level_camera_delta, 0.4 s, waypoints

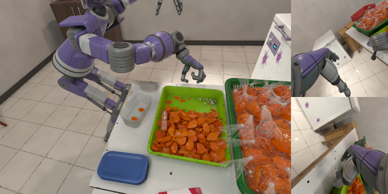R 177 534 656, -13 85 -52, 99 10 -8, 23, tips 17 20 107, 17 74 107, 6 44 74, -10 40 66. L 91 290 956, 0 100 0, -98 0 21, 96, tips 15 12 123, 21 -106 124, 4 -106 125, -13 -107 122. Camera 1322, -6 67 74, 100 9 0

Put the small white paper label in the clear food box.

R494539478501500500500t500500500i500500499m500500499r500500500 L500500500
